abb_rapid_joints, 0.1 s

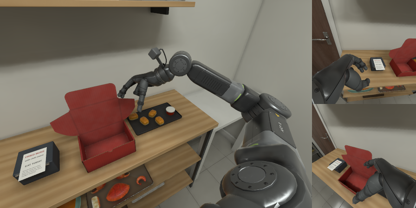R joints 47 76 -26 113 97 -61 45, 447 -271 272, -1 64 -77, 100 1 0, 96, tips 15 -12 123, 24 105 124, 6 106 125, -10 40 66, -22 39 60. L joints 47 77 -26 114 98 -60 45, 443 275 273, 0 -64 -77, -100 0 0, 26, tips 15 -26 124, 23 -67 125, 6 -67 125, -10 -40 66, -21 -39 59. Torso joints 315. Base. Head -42 35. Camera 70 -57 572, 60 -54 -59, -66 -75 2
T_ROB_R: MoveAbsJ [47.4,75.6,-26.2,113.3,97.0,-61.2,44.6], vmax, fine, tool0;
T_ROB_R: g_MoveTo 96.0;
T_ROB_R: Set_thumb [15.1,-12.3,123.0];
T_ROB_R: Set_index [23.8,105.4,124.3];
T_ROB_R: Set_middle [6.2,106.3,125.3];
T_ROB_R: Set_ring [-9.8,40.1,66.3];
T_ROB_R: Set_little [-21.7,39.4,59.9];
T_ROB_L: MoveAbsJ [47.1,77.2,-26.3,114.1,97.6,-60.3,45.1], vmax, fine, tool0;
T_ROB_L: g_MoveTo 26.1;
T_ROB_L: Set_thumb [14.7,-26.0,123.9];
T_ROB_L: Set_index [23.4,-66.9,125.2];
T_ROB_L: Set_middle [5.9,-67.3,125.1];
T_ROB_L: Set_ring [-9.9,-40.0,65.9];
T_ROB_L: Set_little [-21.5,-38.8,59.4];
Set_torso [315.4];
Set_base [0.0,0.0,0.0];
Set_head [-41.6,35.3];

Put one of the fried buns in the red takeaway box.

T_ROB_R: MoveAbsJ [47.6,75.5,-26.3,113.6,96.7,-61.3,45.0], vmax, fine, tool0;
T_ROB_R: Set_thumb [14.9,-12.0,123.1];
T_ROB_R: Set_middle [5.4,106.3,125.3];
T_ROB_R: Set_ring [-9.8,40.5,66.0];
T_ROB_R: Set_little [-21.5,39.4,59.9];
T_ROB_L: MoveAbsJ [46.7,77.6,-26.1,114.1,98.0,-60.0,44.8], vmax, fine, tool0;
T_ROB_L: g_MoveTo 26.5;
T_ROB_L: Set_thumb [14.8,-25.8,123.9];
T_ROB_L: Set_index [23.4,-67.1,125.2];
T_ROB_L: Set_middle [5.8,-67.5,125.2];
T_ROB_L: Set_little [-21.1,-39.0,59.4];
Set_base [-1.7,-51.0,-4.5];
